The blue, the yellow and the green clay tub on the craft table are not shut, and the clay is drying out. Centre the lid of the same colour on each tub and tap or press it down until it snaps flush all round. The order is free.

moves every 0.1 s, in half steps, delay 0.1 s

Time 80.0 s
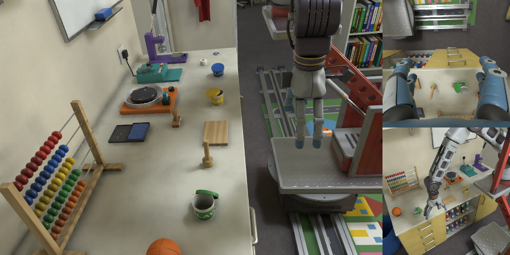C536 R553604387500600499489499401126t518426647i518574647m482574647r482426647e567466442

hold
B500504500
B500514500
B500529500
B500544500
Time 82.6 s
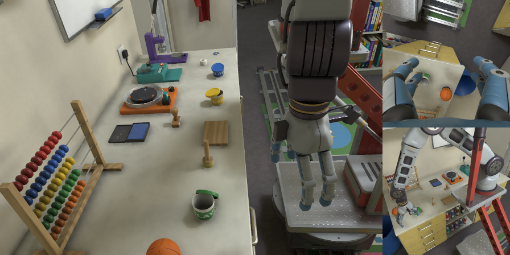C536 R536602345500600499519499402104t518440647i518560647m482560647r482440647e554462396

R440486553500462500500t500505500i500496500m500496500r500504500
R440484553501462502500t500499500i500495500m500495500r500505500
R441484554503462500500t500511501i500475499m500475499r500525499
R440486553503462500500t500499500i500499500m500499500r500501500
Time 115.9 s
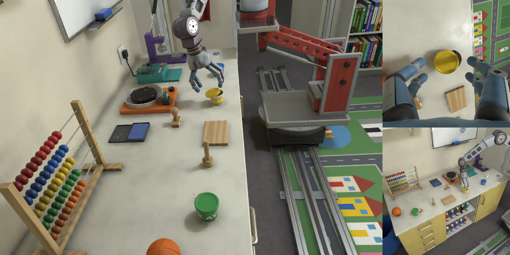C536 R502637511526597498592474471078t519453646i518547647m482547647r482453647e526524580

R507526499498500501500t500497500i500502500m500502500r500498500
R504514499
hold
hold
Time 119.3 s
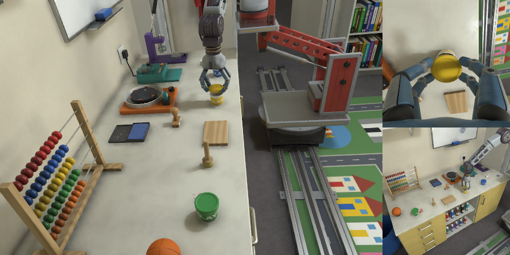C536 R508639510500600500596500471049t519468646i518533646m482533646r482467646e538517577

R500516500
R500514500
R500512500
R500512500
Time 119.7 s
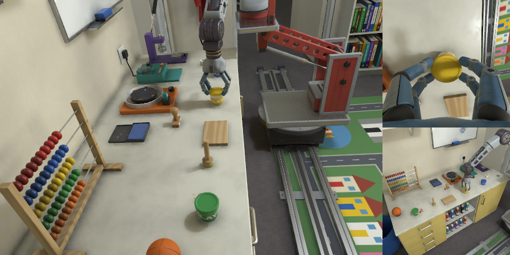C536 R508643510500600500596500471049t519468646i518533646m482533646r482467646e538519576

R500512500
R500514500
R500518500
R500520500
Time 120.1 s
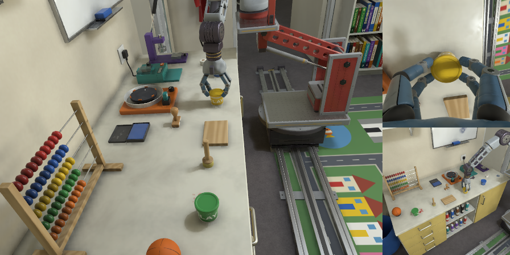C536 R508645510500600500596500471049t519468646i518533646m482533646r482467646e537521576

hold
R501518502
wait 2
R500512500t500513497i500481496m500481496r500519496
R500506500t500501500i500500501m500499500r500501500
Rt500499500m500501500r500499500
Ri500501500
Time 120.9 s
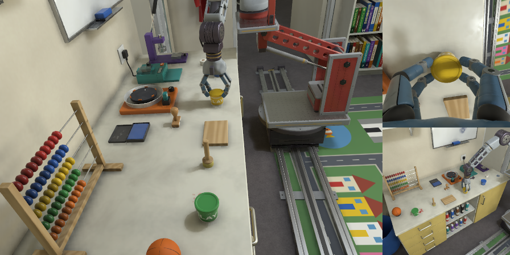C536 R508645510500600500596500471050t519467646i518534646m482534646r482466646e537521575

R501506502t500499500
Rm500501500r500499500
Rt500496500i500504500m500504500r500496500
Rt499491500i500509500m500509500r500491500
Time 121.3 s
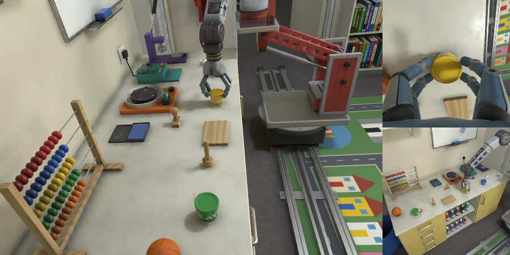C536 R508645510500600500596500471054t519465646i518535647m482536646r482464646e537521575

Rt499488500i500512500m500511500r500489500
Rt499488500i500511500m500511500r500489500
Rt500491500i500510500m500509500r500491500
Ri500506500r500494500
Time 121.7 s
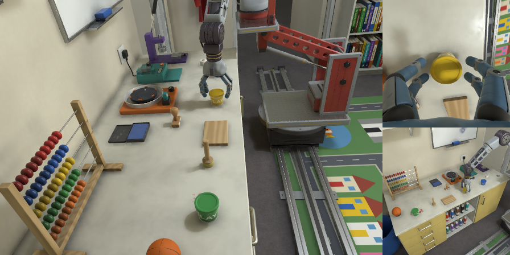C536 R508646510500600500596500471080t518452646i518547647m482548646r482453646e537521575

hold
hold
R500472500
R500442500
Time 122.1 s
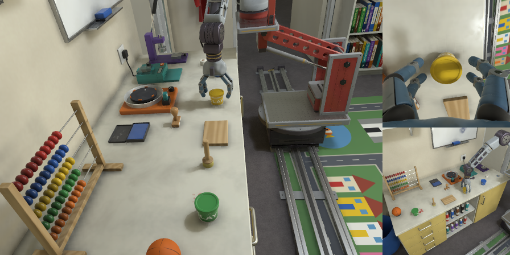C536 R508645510500600500596500471087t518449646i518552647m482551646r482448647e537521575

R499414498
R499408498
R500410500
R500426500
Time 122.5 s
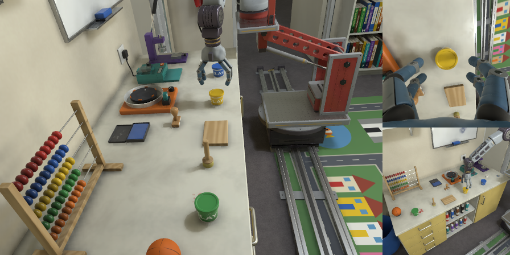C536 R508628510500600499596500471087t518449646i518552647m482551646r482448646e539512580

R500456500
hold
hold
hold
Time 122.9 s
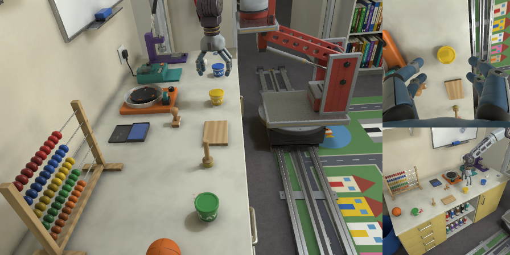C536 R508621510500600500596500471087t518449646i518552647m482551646r482448646e540506583

hold
hold
hold
hold
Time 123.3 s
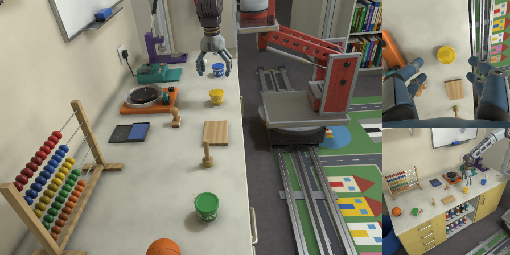C536 R508621510500600500596500471087t518449646i518552647m482551646r482448646e540507582

hold
hold
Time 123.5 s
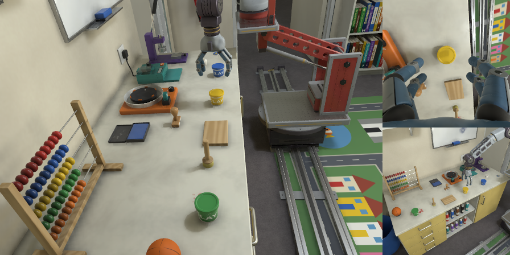C536 R508621510500600500596500471087t518449646i518552647m482551646r482448646e540507582

hold
hold
hold
hold
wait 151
done
